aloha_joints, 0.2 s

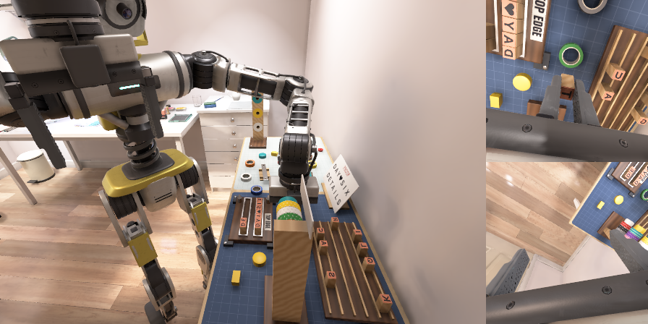R joints 123 34 -95 101 -60 98 -112, 387 -115 410, 0 0 -100, 0 100 0, 110. L joints 70 45 -87 99 74 -82 9, 444 201 98, 1 0 -100, 71 70 1, 17. Torso joints 475. Base. Camera 708 -143 526, -69 52 -51, 63 78 -5
[1.225, 0.792, -1.510, 1.726, 1.295, -1.424, 0.157, 0.15, 2.151, 0.596, -1.655, 1.770, -1.049, 1.713, -1.949, 1.00, 0.475, 0.000, 0.000, 0.000]

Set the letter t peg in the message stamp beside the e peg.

[1.201, 0.840, -1.537, 1.930, 1.254, -1.433, 0.317, 0.00, 2.151, 0.596, -1.655, 1.771, -1.050, 1.712, -1.948, 1.00, 0.475, 0.000, 0.000, 0.000]
